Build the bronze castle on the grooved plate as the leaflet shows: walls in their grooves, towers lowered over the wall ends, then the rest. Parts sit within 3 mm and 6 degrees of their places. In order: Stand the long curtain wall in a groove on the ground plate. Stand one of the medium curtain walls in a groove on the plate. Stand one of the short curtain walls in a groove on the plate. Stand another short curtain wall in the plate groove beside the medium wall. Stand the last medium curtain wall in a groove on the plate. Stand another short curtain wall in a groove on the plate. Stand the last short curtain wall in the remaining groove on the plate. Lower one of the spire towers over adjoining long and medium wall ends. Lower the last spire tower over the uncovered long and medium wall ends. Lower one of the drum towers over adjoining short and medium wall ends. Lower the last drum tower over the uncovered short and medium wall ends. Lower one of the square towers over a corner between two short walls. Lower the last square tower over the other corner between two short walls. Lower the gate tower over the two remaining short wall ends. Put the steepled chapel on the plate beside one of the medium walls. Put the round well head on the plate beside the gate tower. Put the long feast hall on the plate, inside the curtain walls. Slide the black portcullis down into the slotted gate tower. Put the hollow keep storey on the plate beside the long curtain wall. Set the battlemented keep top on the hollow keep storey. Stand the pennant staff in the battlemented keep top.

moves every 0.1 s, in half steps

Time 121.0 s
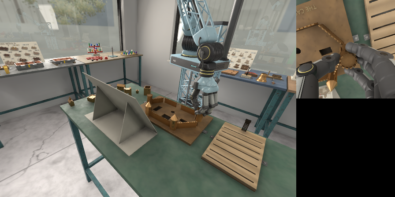C528 R565586393503600493545492411030t500477675i530508674m500530680r470508674e531428464

R500496500
hold
hold
R500498500499498498500
R498500501497498497500
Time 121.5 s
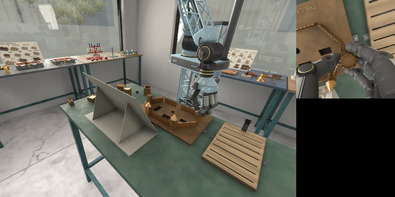C528 R565586393504600492546491412030t500477675i530508674m500530680r470508674e531428464

R498504501497500497500
R501504502497500497500
R501504502
R498506501
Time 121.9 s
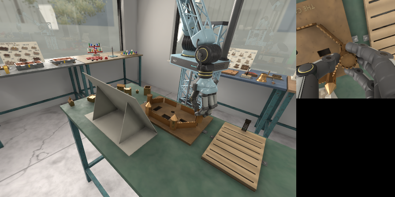C528 R565588393506599491546490412030t500477675i530508674m500530680r470508674e529429464

R498506501
R500506500
R501506502
R501506502
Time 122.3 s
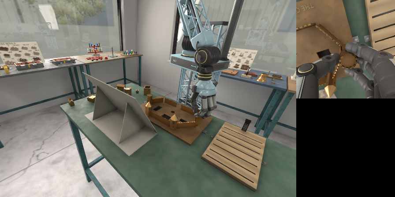C528 R565590393506599491546490412030t500477675i530508674m500530680r470508674e529430463

R500506500
R500506500
R498506501
R498506501
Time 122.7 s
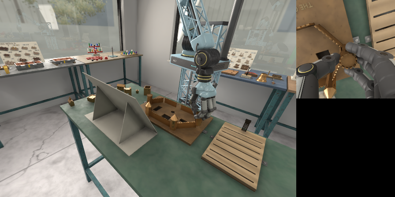C528 R565593393506599491546490412030t500477675i530508674m500530680r470508674e530431461

R500508500t500517494m500469488
R501508502
R501506502
R501504502
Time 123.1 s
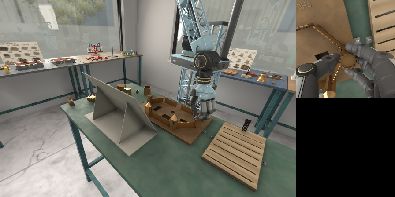C528 R565595393506599491546490412030t500477676i530508674m500530679r470508674e530432459

R498506501
R498508501
R500506500
R500504500
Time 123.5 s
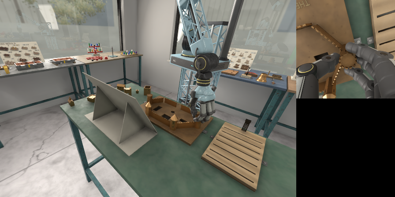C528 R565597393506599491546490412030t500477676i530508674m500530679r470508674e530433458

R500502500
hold
hold
R500502500t500508497m500484495
R502502499t500499500m500499500
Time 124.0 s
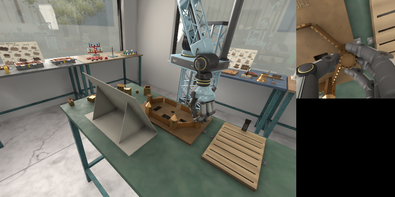C528 R565598393506599491546490412030t500477675i530508674m500530679r470508674e531434457

R503500497i500501500m500501500r500501500
R502500496t500499500
R502500496i500502500m500501500r500502500
R502496496t500499500i500502500r500502500
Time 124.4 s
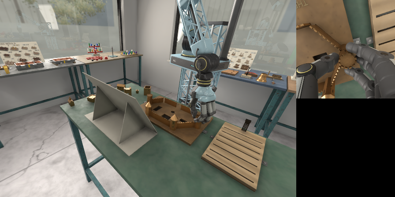C528 R565597392506599491546490412034t500474676i530509674m500532680r470509674e531434457

R502478499t500496500i500506501m500504500r500506501
R496458501t500492500i500516503m500506499r500516503
R476438513500506500500t500488499i500521503m500508498r500521503e482468555
R451432526500512500500t500485499i500522503m500509499r500522503
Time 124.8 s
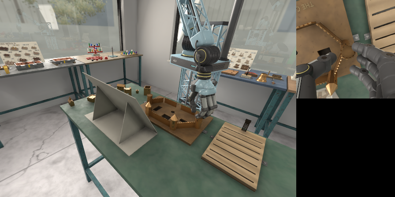C528 R562587393505599491543489410049t500465676i530525676m500538678r470525676e529429464

R425454539502518499500i500518502m500510499r500519502
R407480549504522499500t500489500i500516501m500511500r500516501
R400496553504524499500t500491501i500513501m500510500r500513501
R398496554503526500500t500494500i500509500m500506500
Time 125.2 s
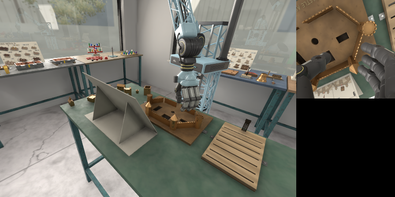C528 R542583404504600491528491404074t500452676i530544678m500550678r470544678e523424478

R398496554503526500500m500502500r500505500
R398496554504526499500m500499500e465496554
R398498554503526500500m500498500e467498553
R400496553503526500500m500497500
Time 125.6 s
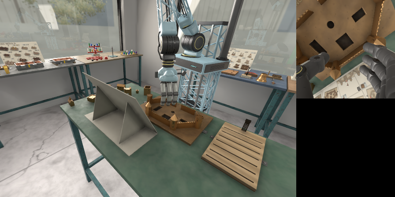C528 R520582416503600493508492401076t500450676i530547678m500550678r470547678e516422490

R400496553504524502500
R399496551504524502500
R400496553503526500500
R400496553501526502500
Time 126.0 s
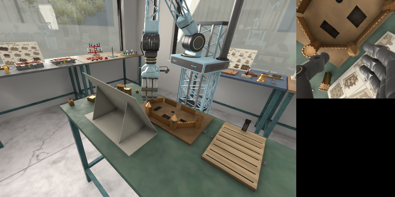C528 R498581427502600494489494401075t500450676i530547678m500548678r470547678e511422501

R400496553503524503500
R400496553503524503500e477506541
R400496553501526502500e476510542
R400496553501526502500e478510535
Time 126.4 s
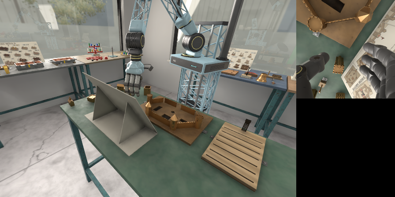C528 R476580439500600495470495405075t500450676i530547678m500548678r470547678e506423510

R403498550501524502500
R409504547503522503500
R434526536501516502500
R465546517501510502500
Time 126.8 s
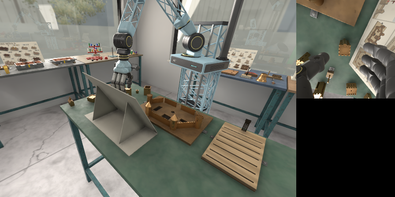C528 R459584448499600496457496410075t500450676i530547678m500548678r470547678e501427515

R487546506
R498530501
R503514500
hold
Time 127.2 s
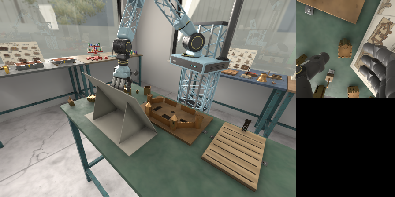C528 R459589448498600497456496410075t500450676i530547678m500548678r470547678e497430512

hold
R500500500
hold
hold
R500518500t500504500i500497500m500496500r500497500
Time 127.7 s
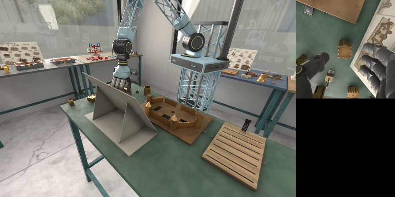C528 R458590448498600497456496410075t500450676i530547678m500548678r470547678e497431512

R501536502t500507500i500493500m500493500r500493500
R500546500t500510500i500490500m500490500r500490500
R502542499t500512500i500488500m500489500r500488500
R501532502t500512500i500488500m500488500r500488500
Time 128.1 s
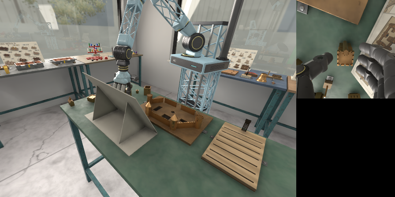C528 R459599448499600497456497410054t500460676i530537678m500538678r470537678e494435508

R500522500t500512500i500488500m500488500r500488500
Rt500512500i500488500m500488500r500488500
Rt500512500i500488500m500488500r500488500
Rt500512500i500489500m500488500r500489500
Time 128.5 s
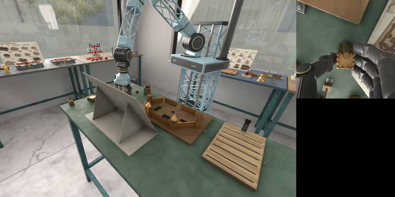C528 R459601448498600497456496410031t500471676i530525678m500526679r470525678e493437507

R500500500t500503499i500500499m500498499r500500499
Rt500511495i500498498m500494497r500498498
Rt500520491i500495497m500489495r500495497
Rt500522490i500492497m500487495r500492497
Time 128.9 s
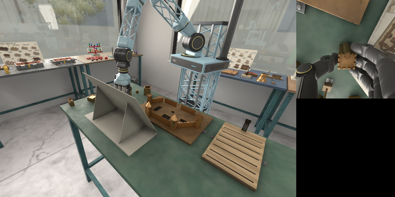C528 R459601448498600497456496410028t500476674i530518676m500528679r470518676e493437507

Rt500522491i500491497m500482494r500491497
Rt500518493m500478493
Rt500517494i500494499m500476493
Rm500475493r500498500
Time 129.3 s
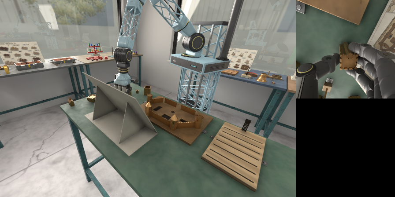C528 R459601448498600497456496410028t500478674i530515675m500529679r470511674e493437507

hold
R500496500
R502480499t500519493i500495498m500475492r500499500
R506460498e514480522
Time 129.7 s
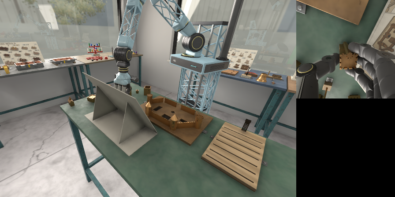C528 R459600448498600497456496410028t500478674i530514676m500529680r470510674e493436507

R524436495500496500500e529462528
R547424491499490498500t500520492i500494497m500474491r500499500
R576440481499486498500
R597468477500482500500
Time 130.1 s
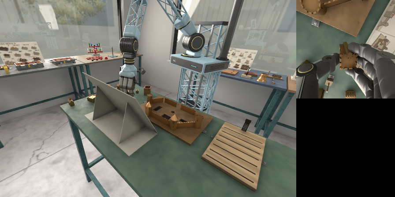C528 R471587445499600496464496407027t500478675i530514675m500529680r470509674e501427511

R604484473500480500500
R605488475499480498500
R605488475499480498500
R605490475499480498500
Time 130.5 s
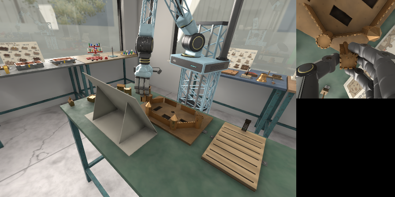C528 R491585440499600495477495403027t500478675i530514675m500529680r470509674e511420505

R605490472499480498500
R605488475499480498500
R605488475499480498500e534488475
R605488475499480498500
